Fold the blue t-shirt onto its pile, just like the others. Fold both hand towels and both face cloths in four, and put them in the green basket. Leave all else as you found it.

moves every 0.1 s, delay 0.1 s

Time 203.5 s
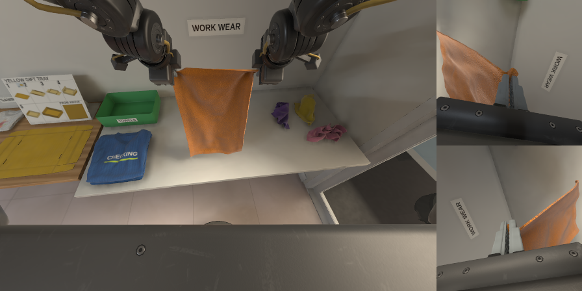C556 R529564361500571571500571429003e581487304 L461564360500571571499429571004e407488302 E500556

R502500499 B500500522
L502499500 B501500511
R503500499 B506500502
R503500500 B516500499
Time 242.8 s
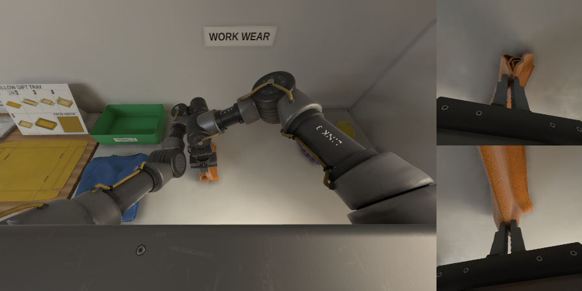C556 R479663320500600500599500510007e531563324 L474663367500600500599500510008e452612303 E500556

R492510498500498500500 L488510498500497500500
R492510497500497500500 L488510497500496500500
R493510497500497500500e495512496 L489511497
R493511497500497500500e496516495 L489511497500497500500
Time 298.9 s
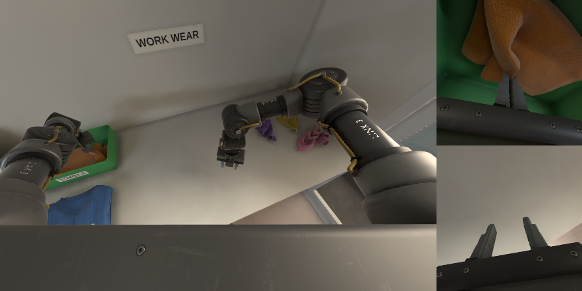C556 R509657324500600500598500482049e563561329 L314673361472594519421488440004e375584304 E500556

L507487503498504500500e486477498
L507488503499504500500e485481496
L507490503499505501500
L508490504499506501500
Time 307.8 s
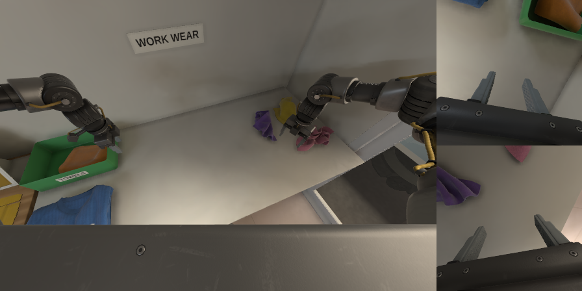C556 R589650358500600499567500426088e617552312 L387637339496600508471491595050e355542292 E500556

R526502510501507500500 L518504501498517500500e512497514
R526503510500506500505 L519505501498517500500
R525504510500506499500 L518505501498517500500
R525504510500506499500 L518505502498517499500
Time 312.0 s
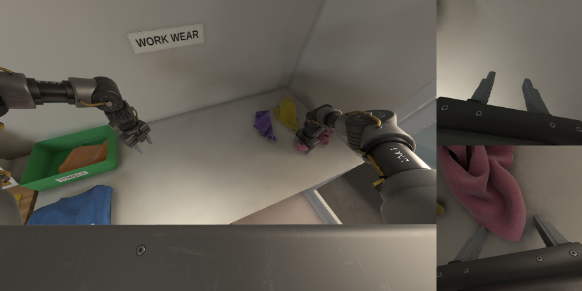C556 R622685370519598509543500410072e604581314 L410645343500600500550500587050e371543309 E500556

hold
hold
R500500500500500500490
R500500500500500500490
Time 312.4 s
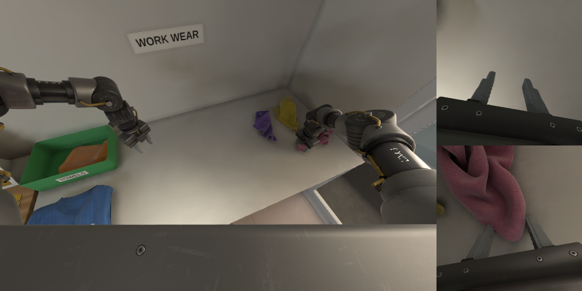C556 R622685370519598509543500410048e604581314 L410645343500600500550500587050e371543309 E500556

R500500500500500500490
R500500500500500500490
R500500500500500500490
hold
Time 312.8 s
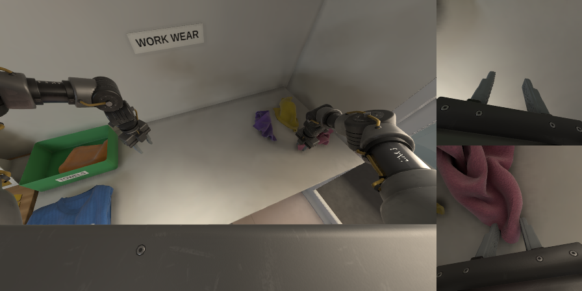C556 R622685370519598509543500410038e603581314 L410645343500600500550500587050e371543309 E500556

hold
hold
hold
hold
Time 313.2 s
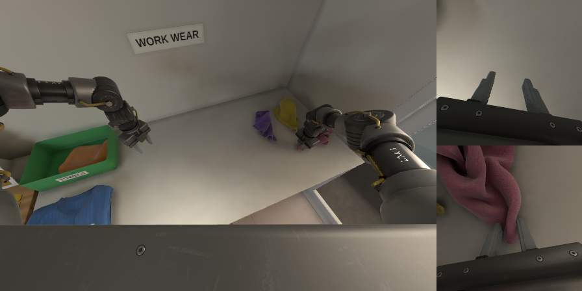C556 R622685370519598509543500410028e603581314 L410645343500600500550500587050e371543309 E500556

R500500500500500500490
R500500500500500500490
R500500500500500500491
R500499500500500500491
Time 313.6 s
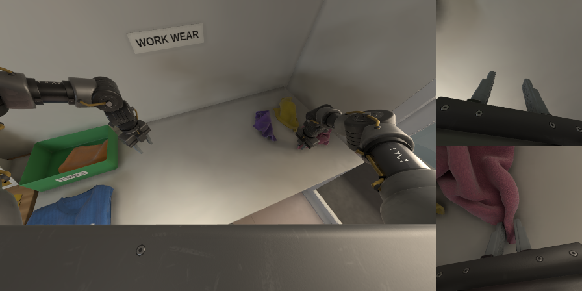C556 R622685370519598509543500410009e603581314 L410645343500600500550500587050e371543309 E500556

R500499500500500500495
hold
hold
hold
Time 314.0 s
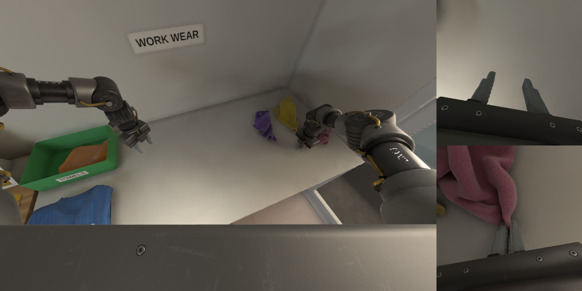C556 R622685370519598509543500410005e603581314 L410645343500600500550500587050e371543309 E500556

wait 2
R496495498
R492490497500500501500
R488483496e513479500
R484478495499500502500
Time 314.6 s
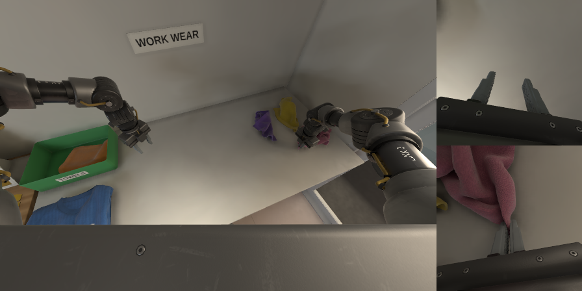C556 R619682369518598509543500410005e607576314 L410645343500600500550500587050e371543309 E500556

R482475495
R482476495498500502500
R482476495498500502500
R481476496499500502500
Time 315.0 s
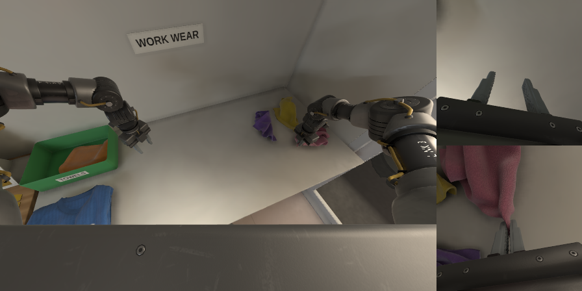C556 R612671367515599507543500410005e612567314 L410645343500600500550500587050e371543309 E500556

R481477496499500502500
R482477496499500502500
R481477496499501502500
R480477495499501502500
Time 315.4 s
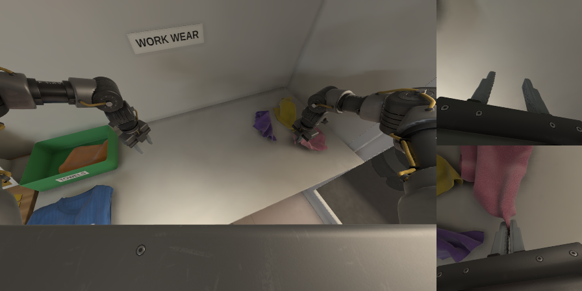C556 R604662366513599506542500409005e614561313 L410645343500600500550500587050e371543309 E500556

R480477496500502502500
R480477496500502502500
R481477497500502501500
R480478497500502501500
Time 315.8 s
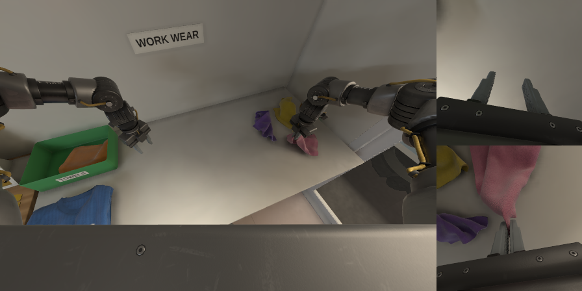C556 R595652364511599506540501408005e615556313 L410645343500600500550500587050e371543309 E500556

R479478498500503502500
R479478497500503502500
R479478497e495486502
R479478497500502501500e495484504
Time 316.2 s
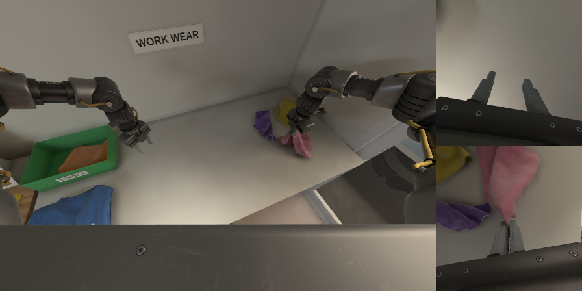C556 R587643363509599506537503407005e614551314 L410645343500600500550500587050e371543309 E500556

R479477498501503502500e492480504
R480478497e492480504
R479477498500502501500e489475505
R478478498500502502500e488476505
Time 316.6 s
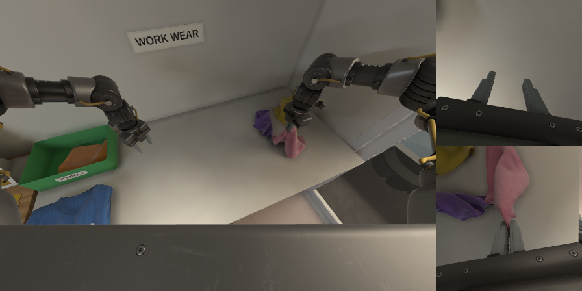C556 R578633362507599507534504406005e610541316 L410645343500600500550500587050e371543309 E500556

R479479497500503502500
R480477497e491481502
R480478497500502501500e489478502
R479478498501502502500e489480502
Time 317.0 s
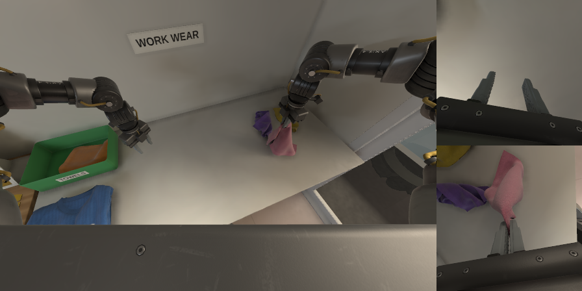C556 R569624361505600507531505405005e606533317 L410645343500600500550500587050e371543309 E500556

R479478497501503502500
R480477497e490481500
R481477496500502501500e488476499
R480477496501503502500
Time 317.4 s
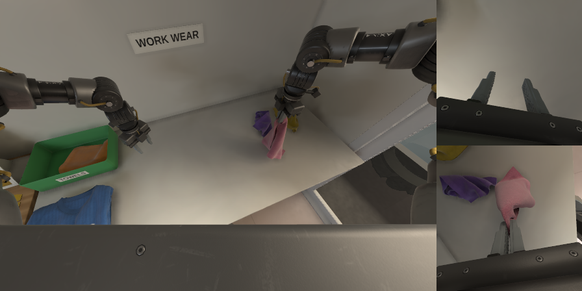C556 R561615360504600508528507404005e601524317 L410645343500600500550500587050e371543309 E500556

R480477496503504502500
R480477496505504502500
R482477496506505502500
R482476496507505502500e493479495
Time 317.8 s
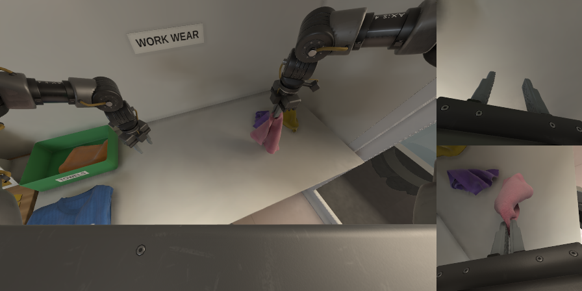C556 R553605358502599514522513403005e600519316 L410645343500600500550500587050e371543309 E500556

R481476496507505502500e490474493
R480476496507505502500e490477494
R481477496506505502500e491483495
R481476496506504502500
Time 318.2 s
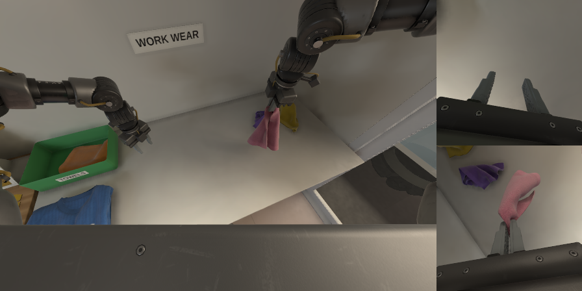C556 R544595357500597524515523404005e596509314 L410645343500600500550500587050e372543309 E500556

R482477496506504502500 L501500500
R482476496507505502500
R482476495507505502500e487480494
R481476495507505502500e483473490
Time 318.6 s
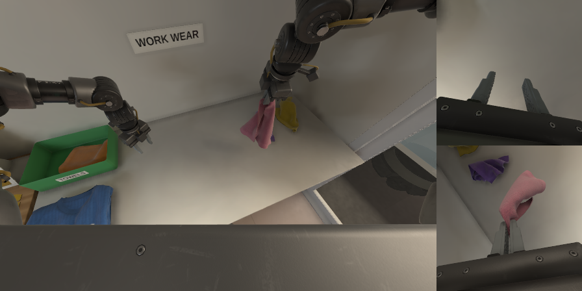C556 R537586355500595533508532406005e591502311 L410645343500600500550500587050e371543309 E500556

R481476495506504501500e482474489
R482477495506504501500e484481491
R485480497505504502500e488486494
R490486498504503501500
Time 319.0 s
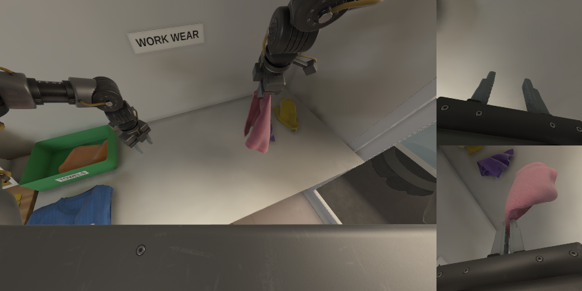C556 R529576353500591540501540409005e585494308 L410645343500600500550500587050e372543309 E500556

R496493499
hold
hold
hold
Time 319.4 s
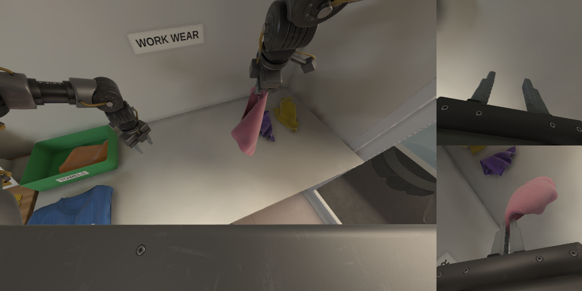C556 R528575353500591542500542409005e583492307 L410645343500600500550500587050e371543309 E500556

hold
hold
hold
hold
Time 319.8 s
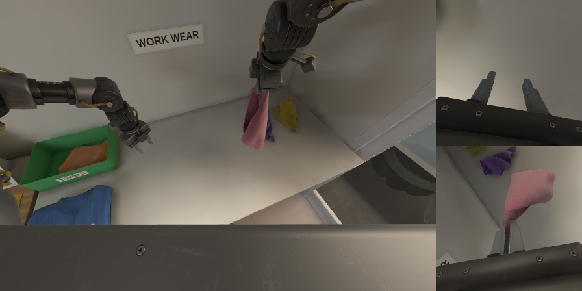C556 R528575353500591542500542409005e583492307 L410645343500600500550500587050e371543309 E500556

hold
hold
hold
hold
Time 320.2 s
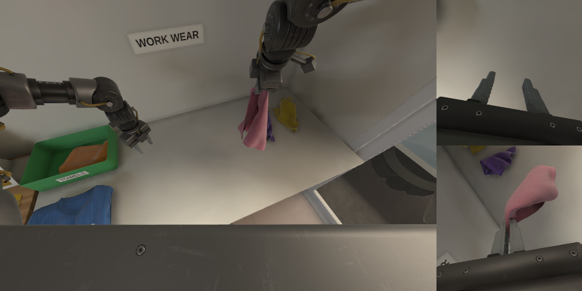C556 R528575353500591542501542409005e583492307 L410645343500600500550500587050e371543309 E500556

hold
hold
hold
L507500500500499498500
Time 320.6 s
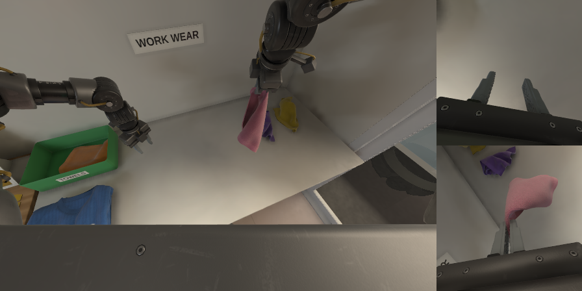C556 R528575353500591542500542409005e583492307 L410645343500600500550500587050e371543309 E500556

L515500501499497495500
L524499502498495493500
L530499502497494491500
L533500502497493490500
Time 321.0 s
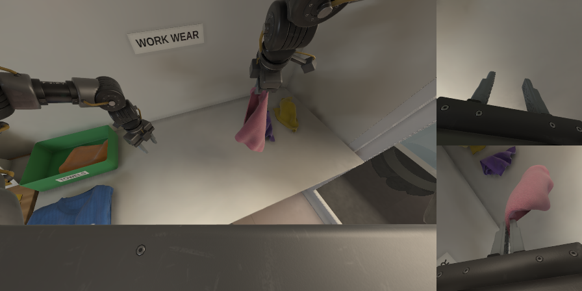C556 R528575353500591542501542409005e583492307 L419645343509600497544498590050e373545310 E500556

L533500502497493489500
L533500502498493489500
L533500502498493489500
L533500502497493489500e504509504
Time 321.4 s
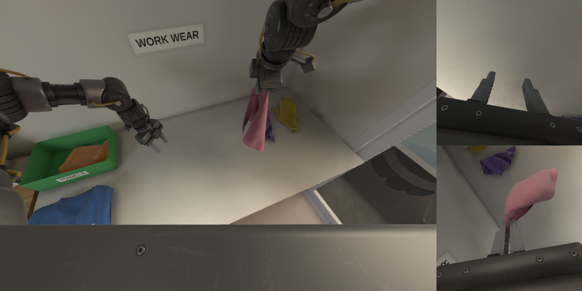C556 R528575353500591542501542409005e583492307 L433645344525597495534496594050e374549311 E500556

L534500502497493489500e505509504
L534500502497494489500
L534499502498494489500
L533500502497493489500
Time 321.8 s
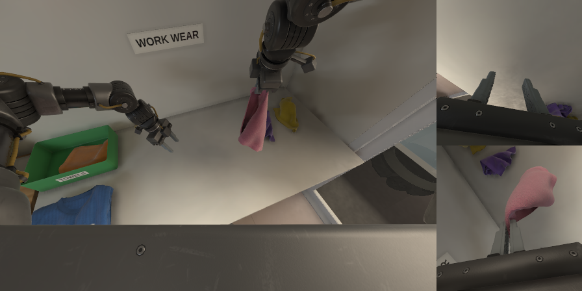C556 R528575353500591542500542409005e583492307 L447645345540591494525495597050e376554313 E500556

L533500502497493489500
L533500502498493490500
L533499502498493490500
L534499502497493489500
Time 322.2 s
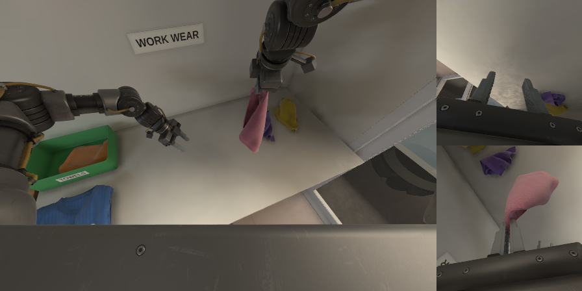C556 R528575353500591542500542409005e583492307 L461645346554584496514496599050e379561314 E500556

L533500502497493489500e507517502
L533500502497493489500e507515502
L532500503498493490500
L527500502498495491500
